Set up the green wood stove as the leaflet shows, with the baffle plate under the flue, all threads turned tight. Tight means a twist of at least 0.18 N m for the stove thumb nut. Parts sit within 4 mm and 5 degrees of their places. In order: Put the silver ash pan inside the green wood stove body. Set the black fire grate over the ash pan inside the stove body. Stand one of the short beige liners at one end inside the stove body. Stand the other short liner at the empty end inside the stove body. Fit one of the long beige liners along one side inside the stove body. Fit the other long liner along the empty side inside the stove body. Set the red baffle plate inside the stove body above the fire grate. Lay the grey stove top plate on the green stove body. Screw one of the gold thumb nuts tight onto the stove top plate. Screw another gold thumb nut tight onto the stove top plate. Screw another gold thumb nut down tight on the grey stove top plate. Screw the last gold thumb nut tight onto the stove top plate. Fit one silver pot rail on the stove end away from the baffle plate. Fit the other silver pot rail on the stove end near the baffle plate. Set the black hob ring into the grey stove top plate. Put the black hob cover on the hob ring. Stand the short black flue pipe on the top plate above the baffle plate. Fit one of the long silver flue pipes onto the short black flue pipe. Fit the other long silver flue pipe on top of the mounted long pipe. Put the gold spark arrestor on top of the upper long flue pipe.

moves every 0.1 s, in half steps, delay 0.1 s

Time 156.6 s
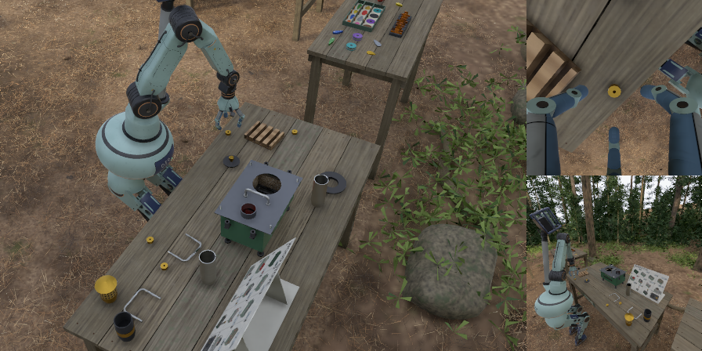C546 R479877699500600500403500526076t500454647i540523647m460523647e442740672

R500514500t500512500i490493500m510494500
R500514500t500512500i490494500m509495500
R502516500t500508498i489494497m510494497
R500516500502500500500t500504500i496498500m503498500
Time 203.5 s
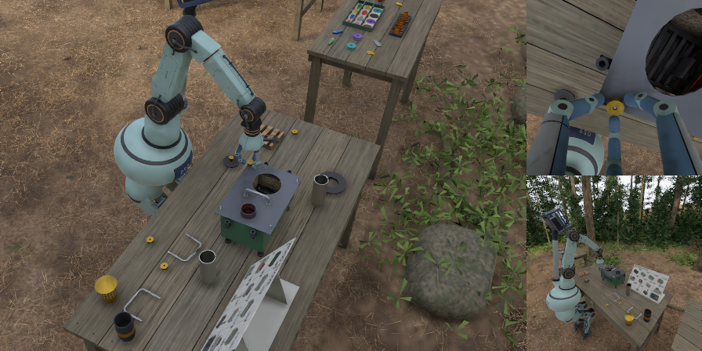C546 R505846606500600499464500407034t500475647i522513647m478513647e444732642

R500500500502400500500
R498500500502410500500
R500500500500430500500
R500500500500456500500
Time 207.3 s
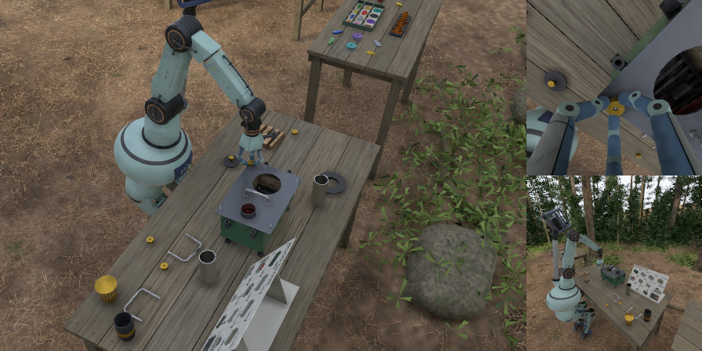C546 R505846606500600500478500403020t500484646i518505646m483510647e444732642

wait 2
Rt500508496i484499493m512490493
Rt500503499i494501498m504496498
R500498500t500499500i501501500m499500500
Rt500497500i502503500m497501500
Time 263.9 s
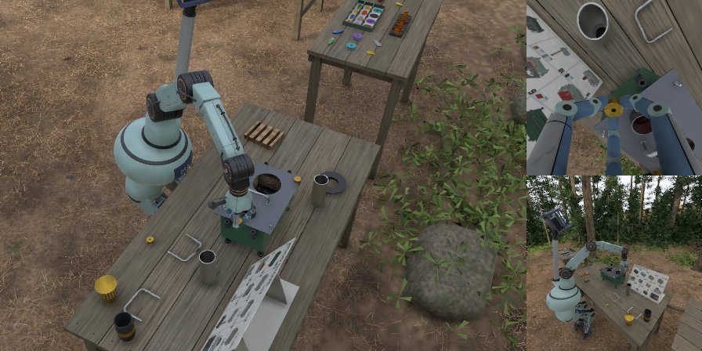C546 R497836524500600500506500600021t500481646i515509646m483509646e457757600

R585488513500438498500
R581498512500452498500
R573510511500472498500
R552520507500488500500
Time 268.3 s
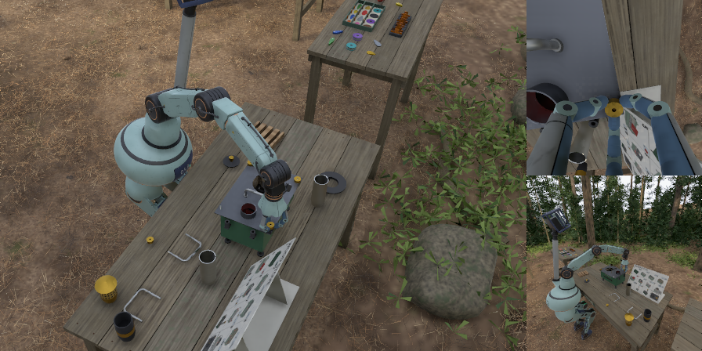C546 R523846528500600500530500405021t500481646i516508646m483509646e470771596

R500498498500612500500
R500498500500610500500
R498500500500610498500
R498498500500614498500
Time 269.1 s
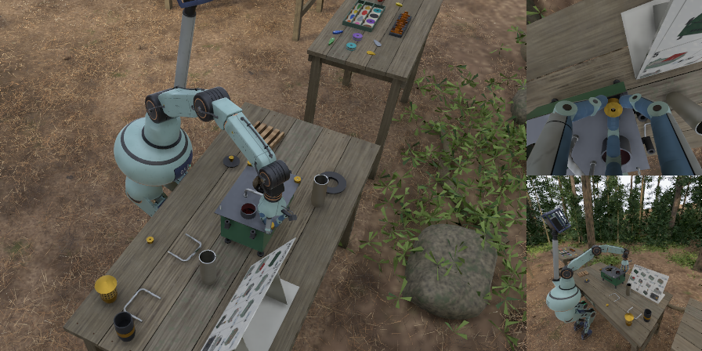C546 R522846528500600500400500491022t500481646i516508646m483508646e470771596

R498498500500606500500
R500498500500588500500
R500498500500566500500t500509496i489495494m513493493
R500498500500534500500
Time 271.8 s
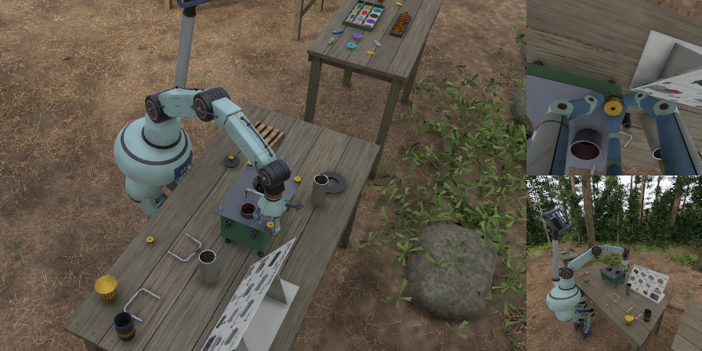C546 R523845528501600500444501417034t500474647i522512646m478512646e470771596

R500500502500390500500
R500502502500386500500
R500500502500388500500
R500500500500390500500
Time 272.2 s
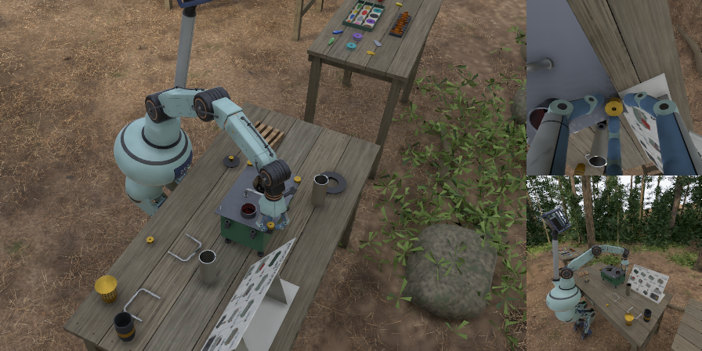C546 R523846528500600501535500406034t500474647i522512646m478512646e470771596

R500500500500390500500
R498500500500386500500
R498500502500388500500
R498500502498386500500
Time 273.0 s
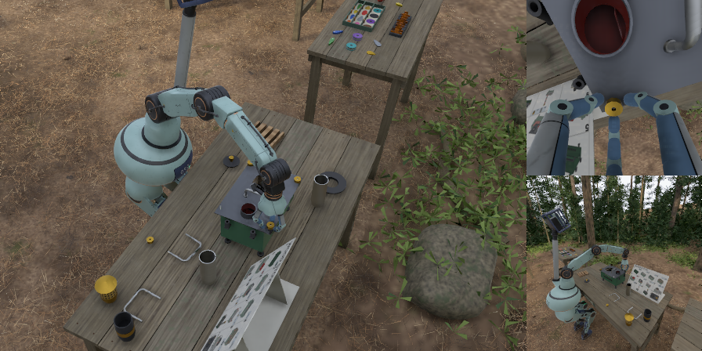C546 R522846529500600500594500534034t500474647i522512646m478512646e470770597

R498498500500388500500
R498500498500388500500
R498500498500386500500
R500500498500386500500
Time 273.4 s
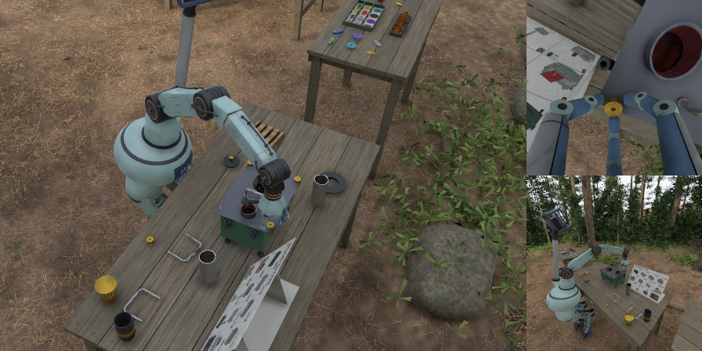C546 R522845528500600500537500593034t500474647i522512646m478512646e470770597

R500500500500402500500
R500500500500422500500
R500500500500450500500
R500500500500478500500
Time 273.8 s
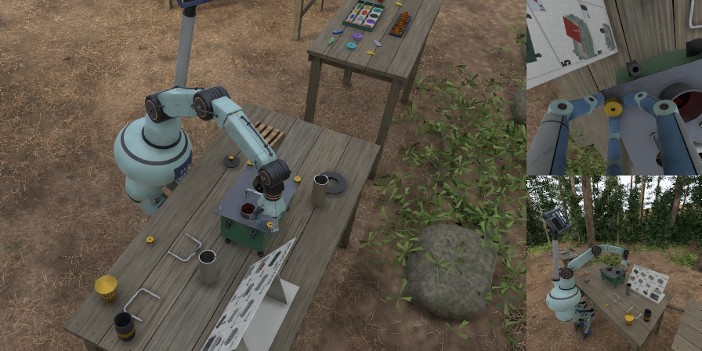C546 R522845528500600500466500594034t500474647i522512646m478512646e470770597

hold
hold
R502500498t500506500i497498501m504498501
R504500499
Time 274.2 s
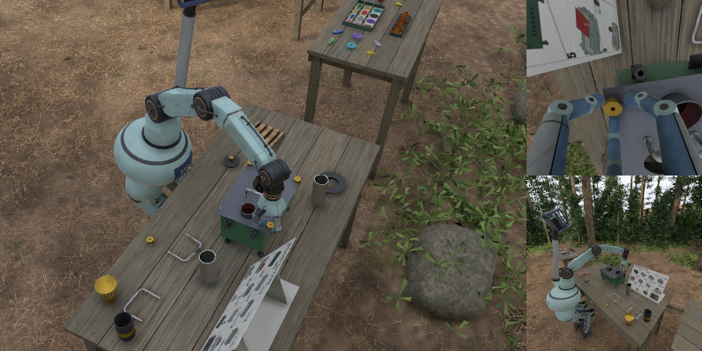C546 R522845528500600500457500590034t500474647i522512646m478512646e470770597

Rt500506500i496498500m504498500
R502500500500504500500t500506500i495498500m506497500
R500500500500524500500t500506500i495498500
R500500500500548500500t500502499i498499499m502498499
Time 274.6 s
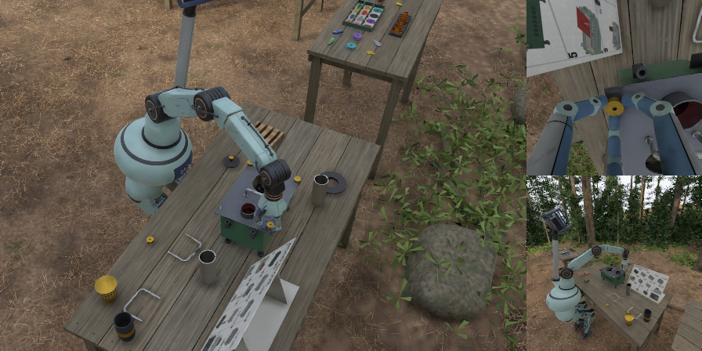C546 R523845528500600500458500591025t500481647i518510647m482511647e470771596

R498500500500578500500t500505497i493497496m506495496
R498500500500600500500t500508495i488494493m511492493
R500500500500610500500t500510495i486494493m513491493
R500498500500612500500i487494494
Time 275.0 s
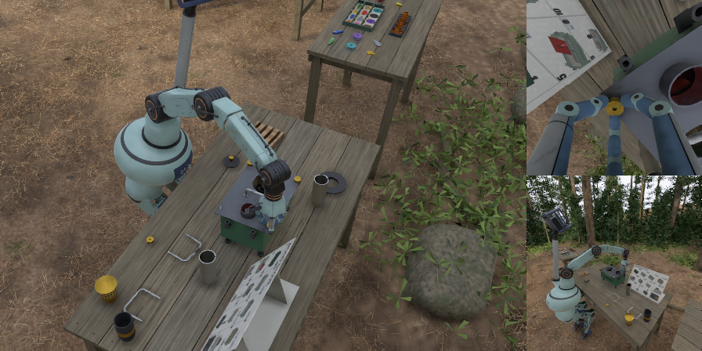C546 R522846528500600500511500599022t500482647i517509646m483510647e470771596

R500498500500612500500m511492494
R500498500500612500500
R500498500500614500500m511491494
R500498500500612500500
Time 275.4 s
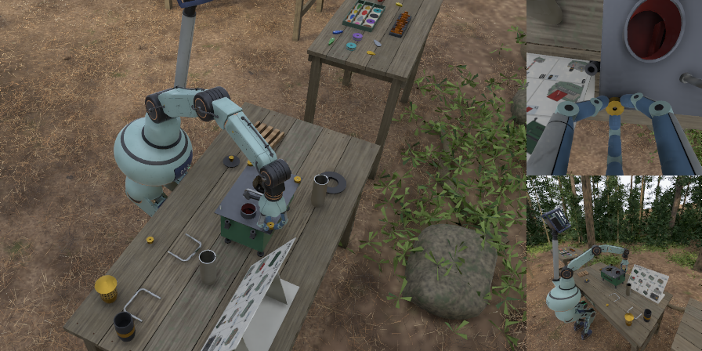C546 R522846528500600500581500558021t500482646i517509646m484510647e470771596

R500498500500610500500
R500498500500614500500
R500498500500614500500
R500498500500612500500
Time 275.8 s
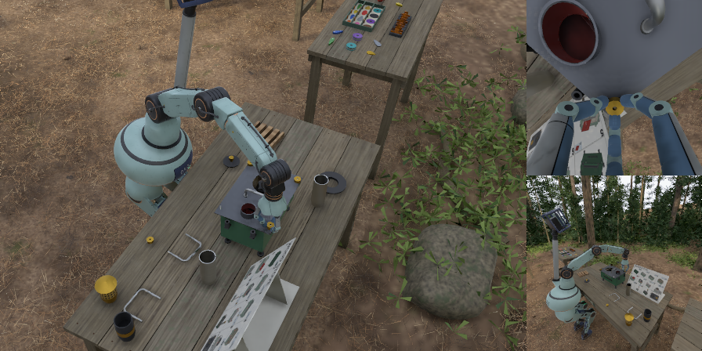C546 R522846528499600500595501468021t500482646i517509646m484510647e470771596

R500498500500612500500
R500498500500614500500
R500498500500614500500i487496494
R500498500500612500500
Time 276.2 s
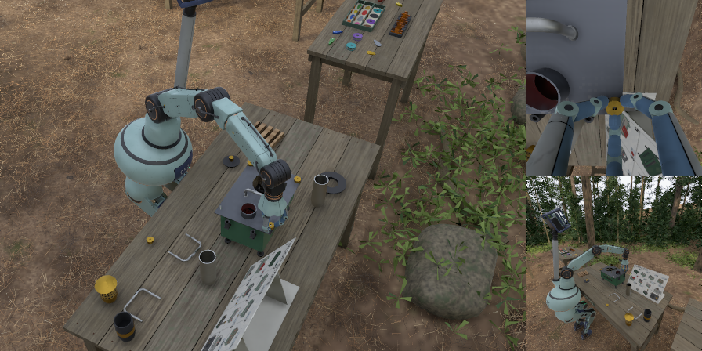C546 R522846528500600501549501413021t500482646i517508646m484510647e470771596

R500498500500614500500
R500498500498614500500
R500498500498612500500
R500498500500612498500
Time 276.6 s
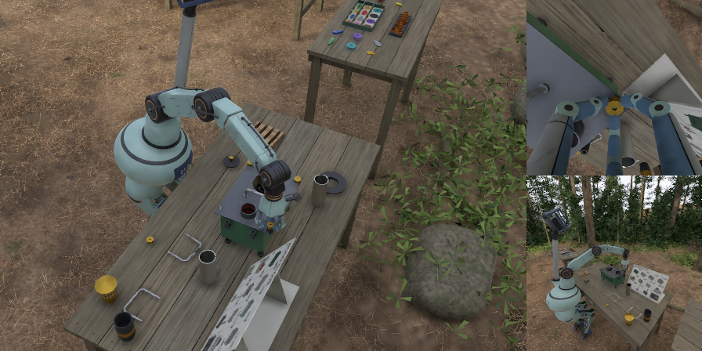C546 R523846528500600500468500405021t500482646i517509646m484510647e470771596

R500498498500614498500
R500498498500612500500
R500498498500612500500
R500498500500610500500
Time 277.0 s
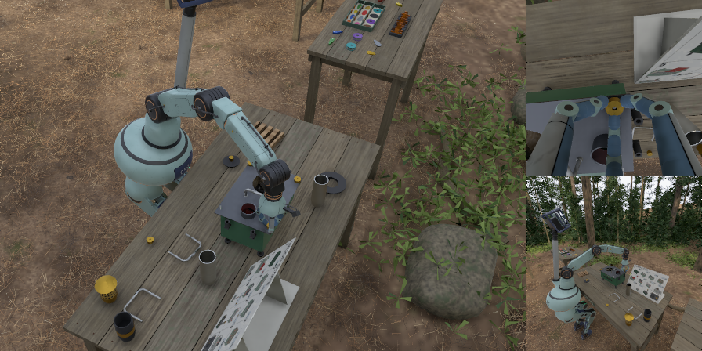C546 R523846528501600500408501461021t500482646i517509646m484509647e470771596

R500498500500614500500
R500498498500608500500
R500498498500590500500
R500498500500566500500
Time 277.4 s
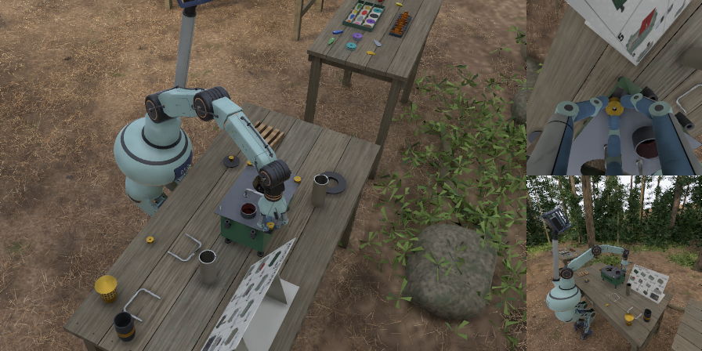C546 R523846528501600500409501541021t500482646i516509646m483510647e470771596

R500498500500536500500
hold
hold
hold
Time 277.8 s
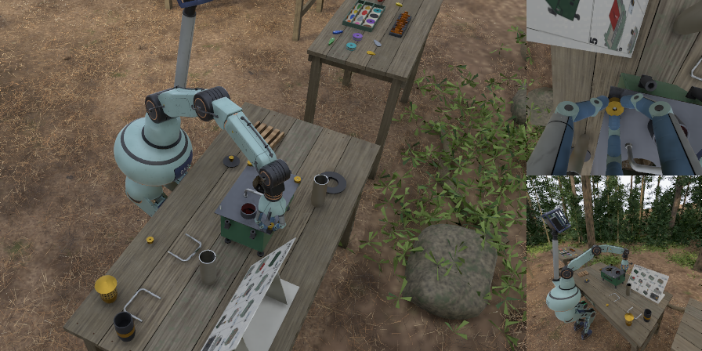C546 R523846528501600500425501567021t500482646i516510646m483510647e470771596

hold
R500496500i489494495m512491493
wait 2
R500496500t500507497i491496496m509493495
Rt500502499i497499499m503498499
Rt500499500i501501500m499501500
R500496500t500497500i503502500m497501500
Rt500495500i504502500m496502500
Rt500494500i505503500m495502499
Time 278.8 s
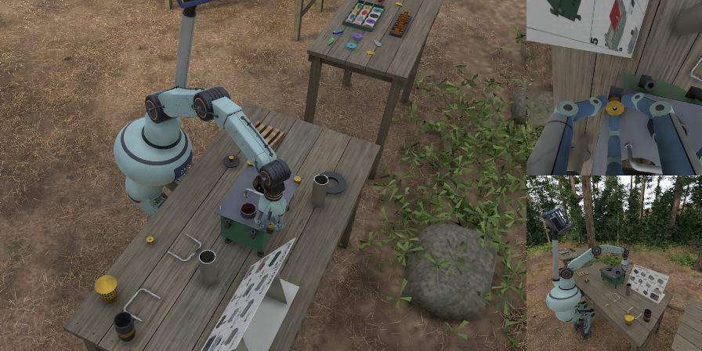C546 R523845528501600500425501566025t500481647i518511647m482511647e470771596

Ri503502500m497502500
Ri501501500
R500500500500496500500
R500500500500478500500
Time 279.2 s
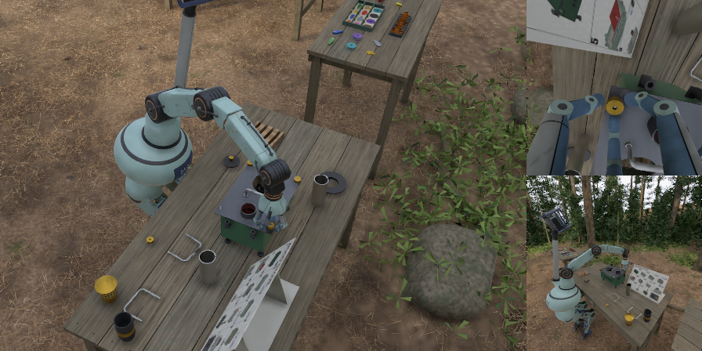C546 R523845528501600500425501566035t500475647i522513647m478513647e470771596

R500500500500452500500
R500500500500422500500
R500500500500398500500
R500502502500392500500
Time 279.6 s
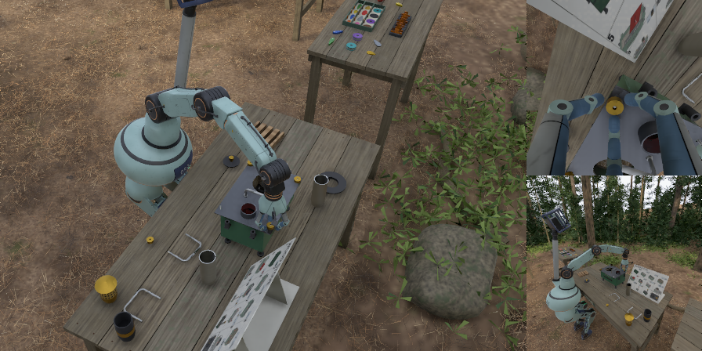C546 R523845528501600500407501537035t500475647i522513647m478513647e470771596

R500502502500388500500
R500500500500386500500
R500498500500386500500
R500500500500386500500
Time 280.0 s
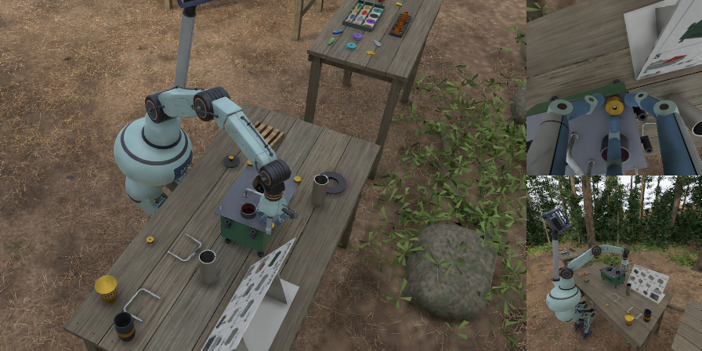C546 R523845528501600500410501457035t500475647i522513647m478513647e470771596

R500500500500386500500
R500500500500388500500
R500500500500388500500
R498500500500386500500
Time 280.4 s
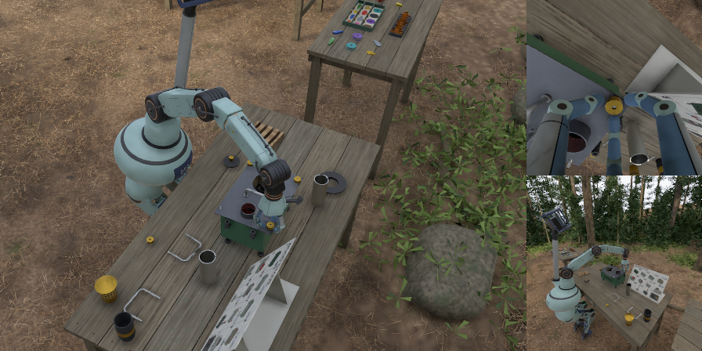C546 R523845528500600500471501404035t500475647i522513647m478513647e470771596

R498500500500386500500
R500500500500388500500
R500500500500386500500
R500500500500388500500
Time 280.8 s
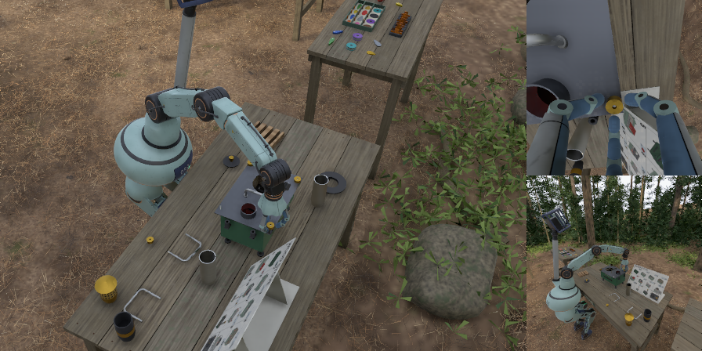C546 R522845528500600500553500415035t500475647i522513647m478513647e470771596

R498500500500388500500
R500500500500388500500
R500500498500388500500
R500500498500386500500
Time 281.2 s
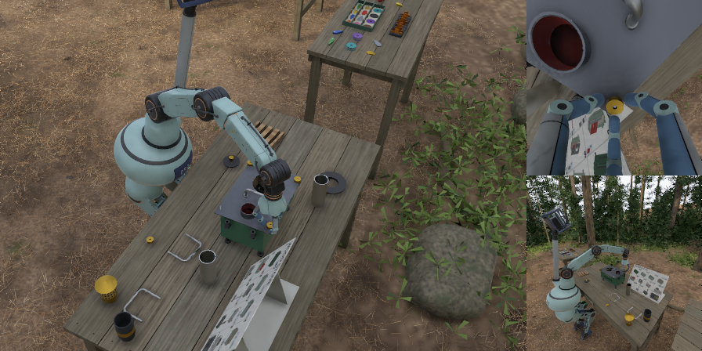C546 R522845528500600500598500483035t500475647i522513647m478513647e470771596

R500500500500388500500
R500500500500388500500
R500500500500390500500
R500502500498388500500
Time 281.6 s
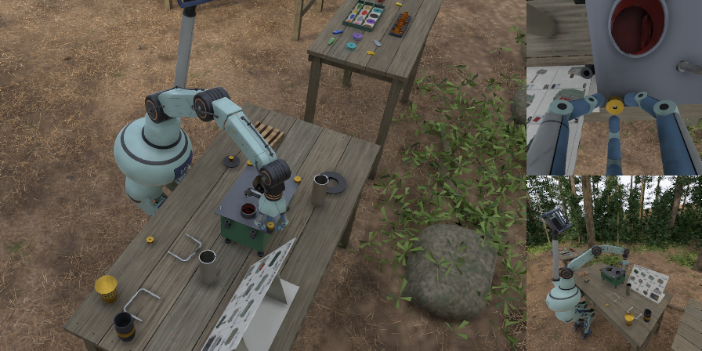C546 R522845528500600500578500562035t500475647i522513647m478513647e470771596

R502500500498386500500
R502498500500388500500
R500500500500392500500
R500502500500412500500
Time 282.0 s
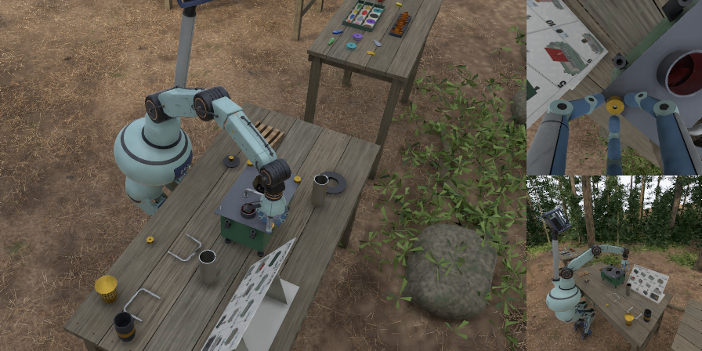C546 R523845528500600500506500600035t500475647i522513647m478513647e470771596

R500500500500434500500
R500500500500466500500
hold
hold
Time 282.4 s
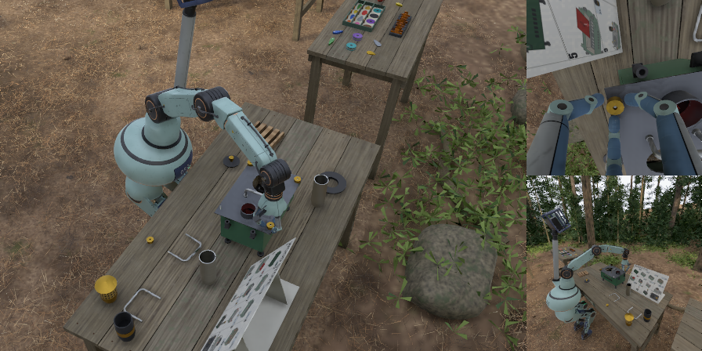C546 R523845528500600500458500591035t500475647i522513647m478513647e470771596

R500498500500500500500
hold
R500500500t500505500i496497500m505497500
R500504500
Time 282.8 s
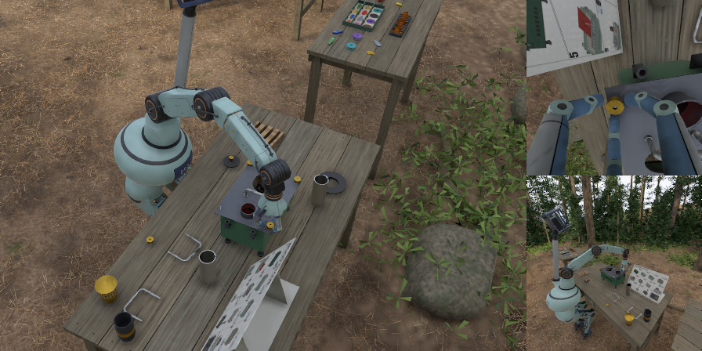C546 R523845528500600500457500590035t500475647i522513647m478513647e470771596

Rt500505500i496497500m505497500
Rt500505500i495498500m506497499
R500500500500512500500t500505500i495498500m501499499
R500500500500534500500t500503500i499500500
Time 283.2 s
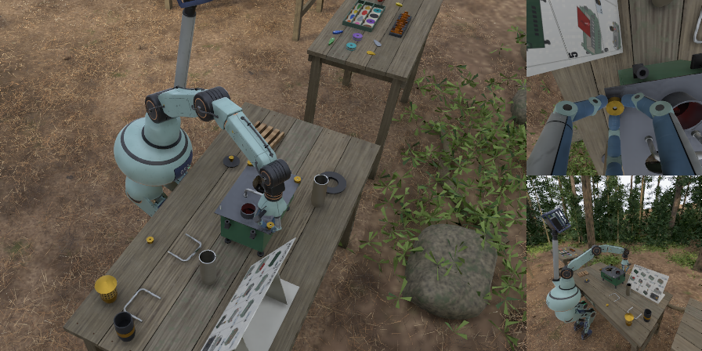C546 R523845528500600500460500592024t500481647i518510647m482510647e470771596

R498500500500564500500t500503498i494497497m506496497
R500500502500592500500t500506497i490495495m511493495
R500500500500606500500t500507496i489495494m512493495
R500498500500612500500i489495495m511493495
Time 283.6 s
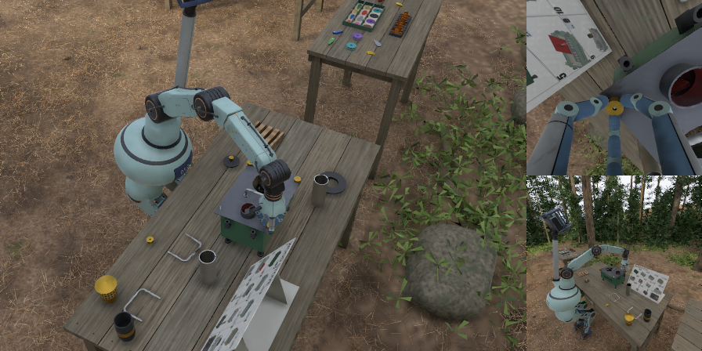C546 R523846528500600500510500599022t500482647i517509647m484510646e470771596

R498498500500612500500t500509496i487495494m511493495
R498498500500614500500m512492494
R500498500500614500500
R500498500500614500500i487495494
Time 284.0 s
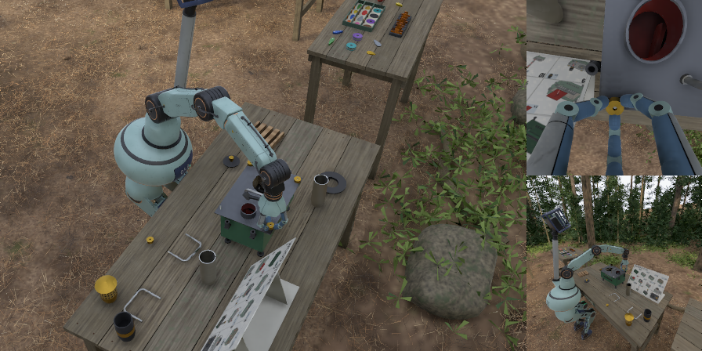C546 R522846528500600500580500560021t500482646i517509646m484510646e470771597

R500498500500614500500
R500498500500614500500
R500498500500612500500
R500498500500612500500
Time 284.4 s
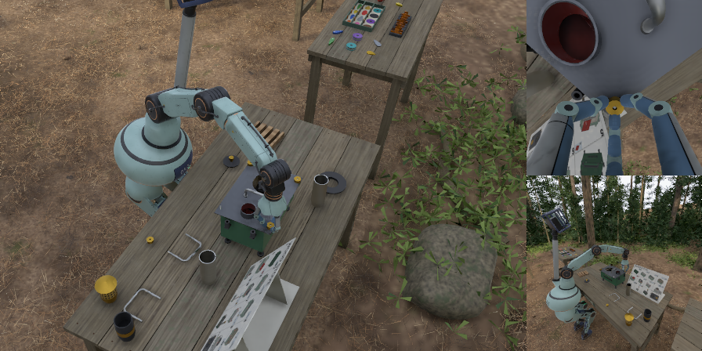C546 R522846528500600500598500480021t500482646i517509646m484510646e470771596

R500498500500614500500
R500498500500612498500
R500498500500612498500
R500498500500614500500i486496494m511491495
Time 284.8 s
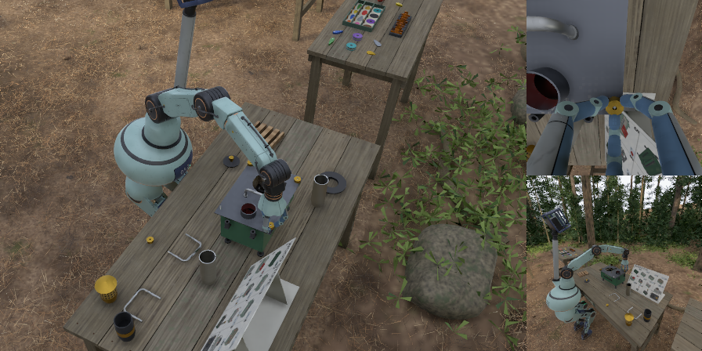C546 R522846528500600500550500413021t500482646i517509646m484510646e470771596

R500498500500612500500
R500498500500614500500
R500498500500612500500
R500498500500614498500
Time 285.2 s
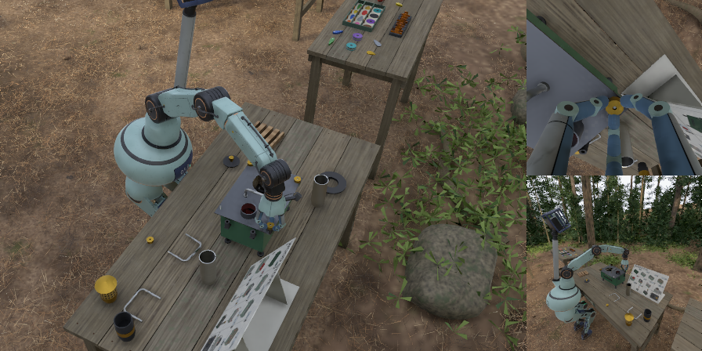C546 R523846528500600500468500405021t500482646i517509646m484509647e470771596

R500498500500612498500
R500498500500612500500
R500498500500610500500
R500498500500614500500i487495494m512493494
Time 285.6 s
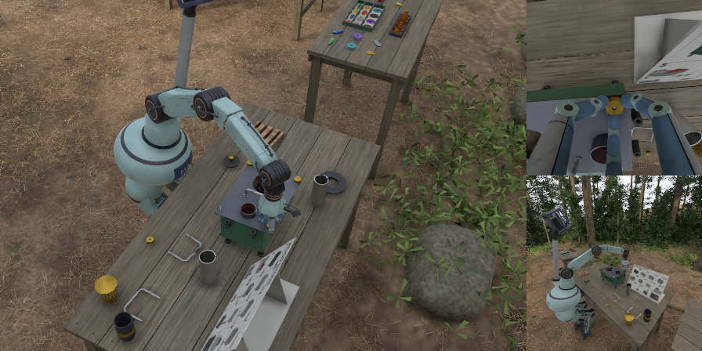C546 R523846528500600500405500469021t500482646i516509646m483509647e470771596

R500498500500614500500
R500498500500612500500
R500498500500598500500
R500498500500580500500
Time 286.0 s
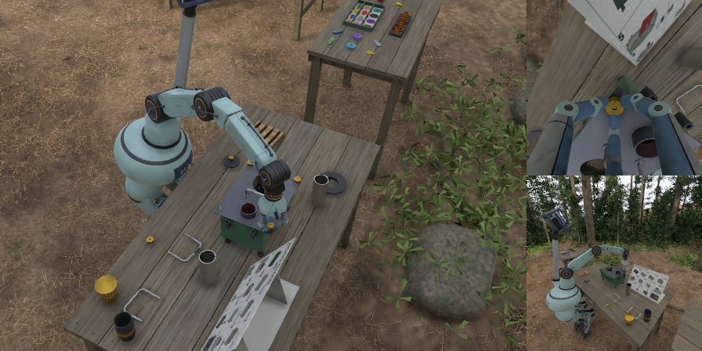C546 R523846528500600500412500548021t500482646i516509646m484509647e470771596

R500498500498550500500
hold
R500498500500504500500
hold
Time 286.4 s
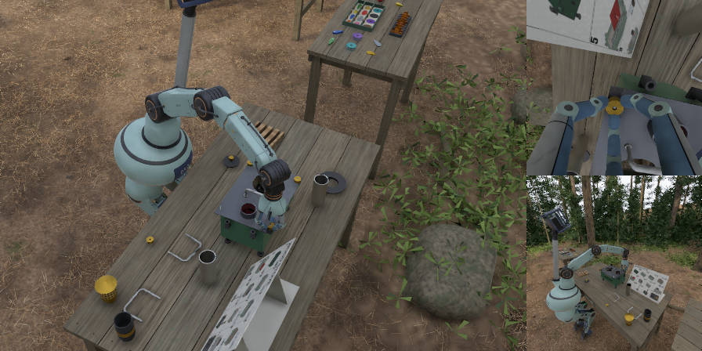C546 R523846528501600499425501566021t500482646i517509646m484509647e470770597

hold
Rt500505498i493497497m506496497
Rt500501500i499500500m501500500
Rt500498500i502501500m498501500
R500498500t500496500i504502500m497502500
Rt500493499i505503499m494503499
Rt500494500
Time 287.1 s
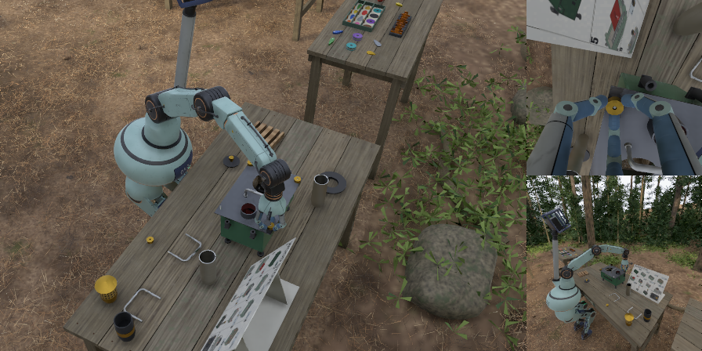C546 R523845528501600500425501566027t500479647i519511647m481511647e470771596

Rt500497500i502502500m497502499
hold
R500500500500488500500
R500500500500468500500
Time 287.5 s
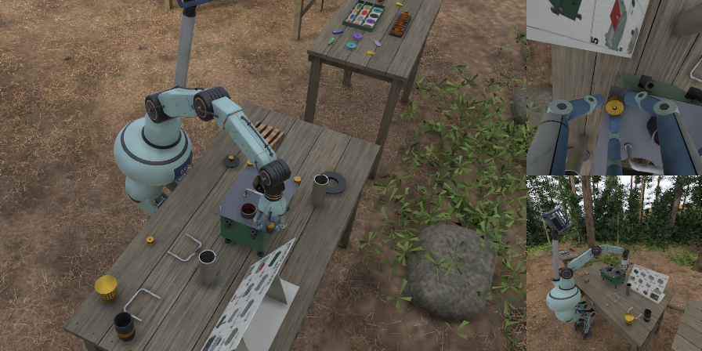C546 R523845528501600500425501566035t500475646i522513646m477513646e470771596

R500500500500440500500
R500500500500412500500
R500500500500396500500
R500500502500392500500
